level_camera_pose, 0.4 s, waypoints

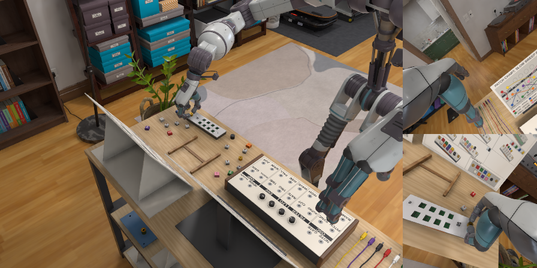R -56 912 1171, 16 98 11, -80 19 -57, 2, tips 24 41 133, 27 72 136, 9 54 81. L 262 453 369, 0 100 0, 86 0 51, 119, tips 22 14 152, 30 -130 154, 6 -130 154. Base. Camera 936, -1 66 75, 100 1 0
R486728543516598511420519443002t500500500i500500500m500500500 L566613342500600500586500551119t500500500i500500500m500500500 B500500500

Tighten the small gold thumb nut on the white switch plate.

R487728543519598497403520515000t501505498i501494497m500501498
